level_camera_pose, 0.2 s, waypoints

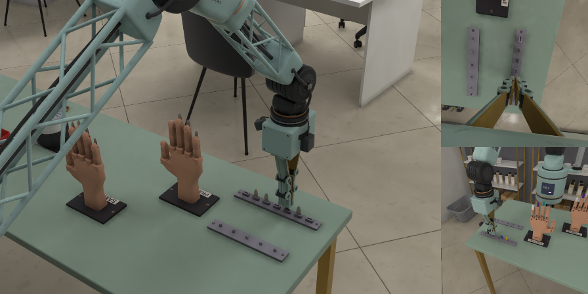R 135 975 1200, 0 100 0, 58 0 81, 1. Camera 1869, -2 56 83, 100 3 0
R534744550500600500558500581001

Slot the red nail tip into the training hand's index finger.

R534744550500600500558500581000
